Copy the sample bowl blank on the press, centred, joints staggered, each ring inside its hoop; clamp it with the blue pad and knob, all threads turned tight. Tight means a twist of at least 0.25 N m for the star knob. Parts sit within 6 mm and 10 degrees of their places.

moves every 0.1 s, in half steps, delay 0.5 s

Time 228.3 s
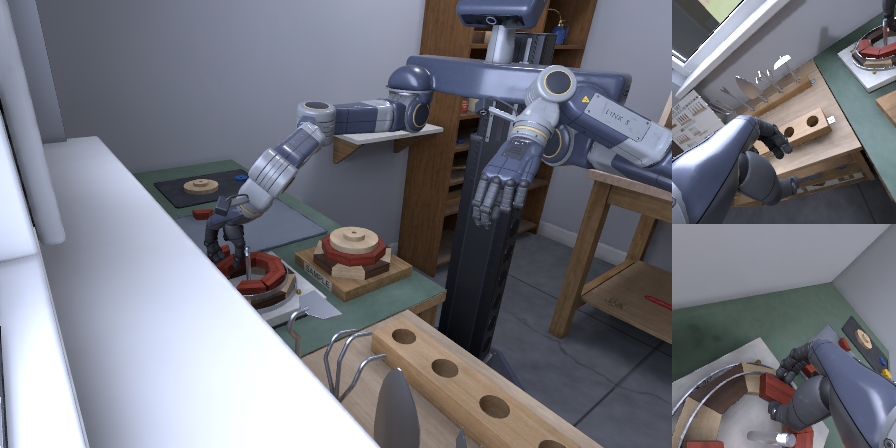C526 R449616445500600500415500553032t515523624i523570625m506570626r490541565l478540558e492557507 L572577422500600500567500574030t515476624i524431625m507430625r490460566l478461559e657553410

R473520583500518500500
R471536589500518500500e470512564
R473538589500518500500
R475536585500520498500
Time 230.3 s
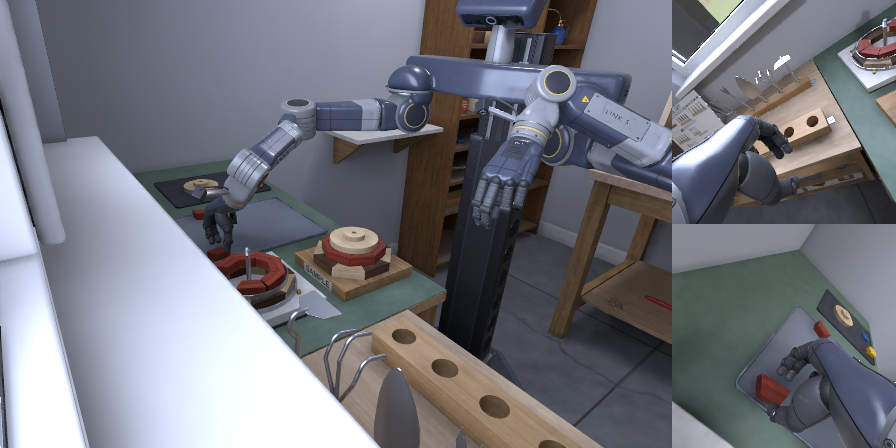C526 R437626480500600500431500573038t515520624i523573625m506573626r490540566l479539560e480561533 L572577422500600500567500574030t515476624i524431625m507430625r490460566l478461559e657553410

Rt500513500i500489500m500487500
Rt500513500i500488500m500488500
R502500500t501507498i500498499m500497498l500500499
Rt502524491i499492497m499490494r500500497l500500498
Rt505539481i498485493m499483490l501500497
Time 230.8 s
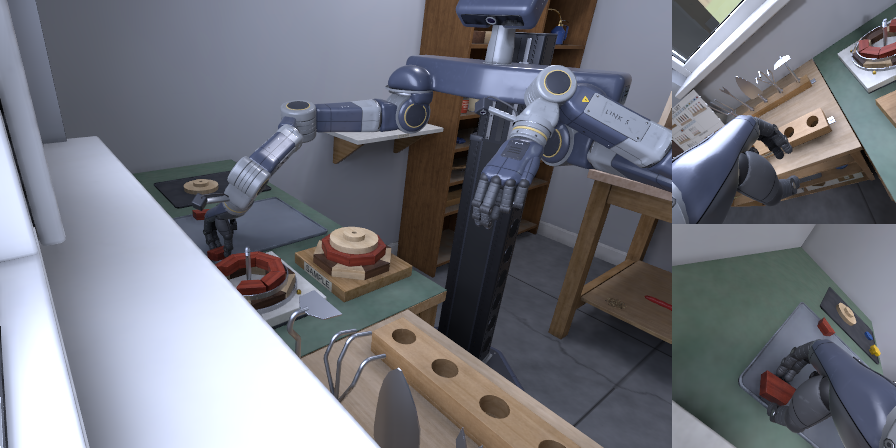C526 R437628480500600500431500573035t515522624i523572625m506572626r490540566l479539560e480562533 L572577422500600500567500574030t515476624i524431625m507430625r490460566l478461559e657553410

Rt505540480i497481493m499480490r500500497
Rt505541480i497478492m499477489r500500497l501501497
Ri497477492m498477489r500500497
Rr500500497l500500498
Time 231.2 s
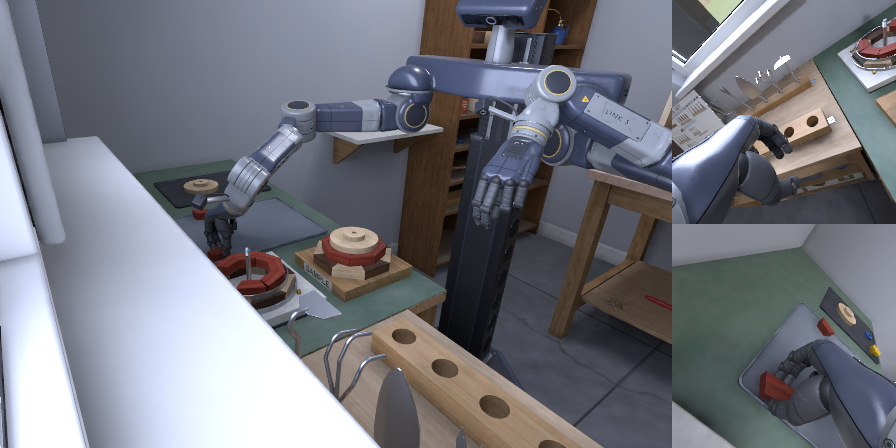C526 R437628480500600500431500573023t515528625i524566625m507566626r490540566l479539559e480562533 L572577422500600500567500574030t515476624i524431625m507430625r490460566l478461559e657553410

Rt505541479i496480492r500500497l500500498
R500488502
R502468502r500501497l500501498
R502442502
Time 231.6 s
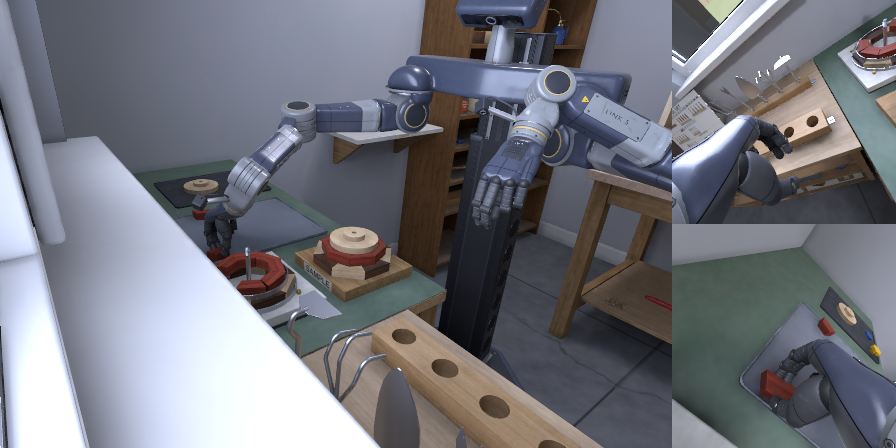C526 R437629480500600500431500573021t516529624i525565625m511566625r490540562l479540555e480562533 L572577422500600500567500574030t515476624i524431625m507430625r490460566l478461559e657553410

R502418500
R505412491500496500500t506541479m496477489r499501499l500501499e502452498
R508424477500490498500e506456487
R512450461500476498500e507470483
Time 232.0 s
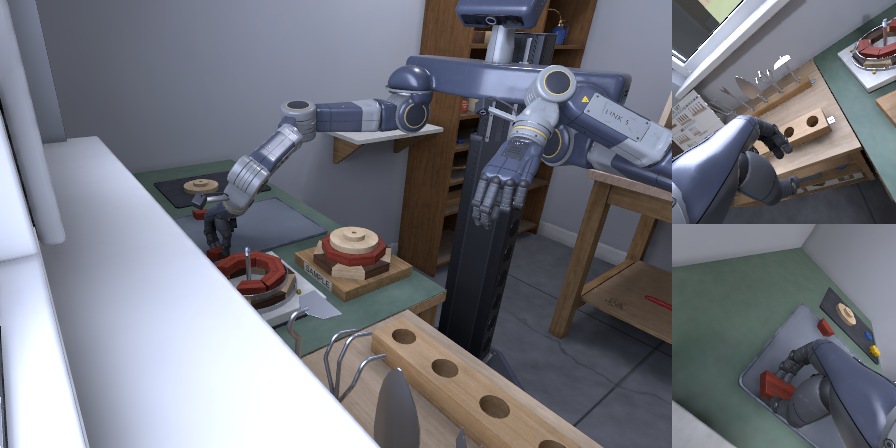C526 R437626480500600500431500573021t515529624i523565625m509566625r490540559l479540553e480560533 L572577422500600500567500574030t515476624i524431625m507430625r490460566l478461559e657553410

R516476450500460500500r500501499l500501499
R517492442500450502500
R518498434500446500500
R519502428500444500500
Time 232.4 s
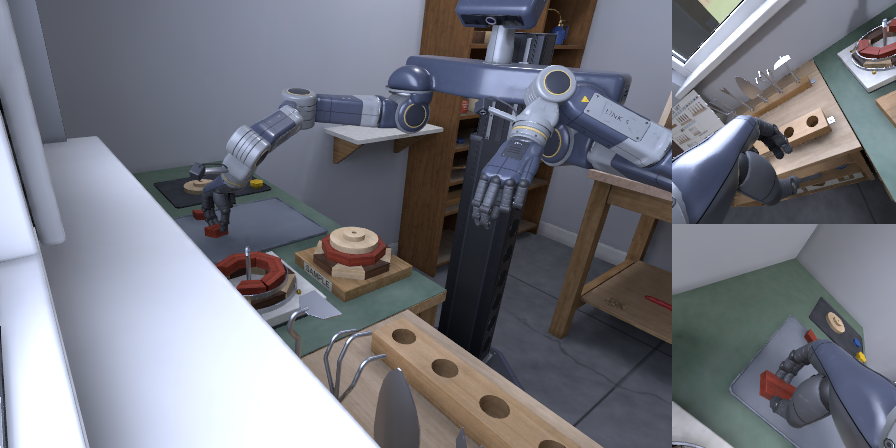C526 R437609477500600500429500570021t515529624i523565625m509566625r490541557l478541552e480551533 L572577422500600500567500574030t515476624i524431625m507430625r490460566l478461559e657553410

R521504426500446502500e507502483
R521504426498446502500e506500477
R521502426498446500500
R521504426498446500500
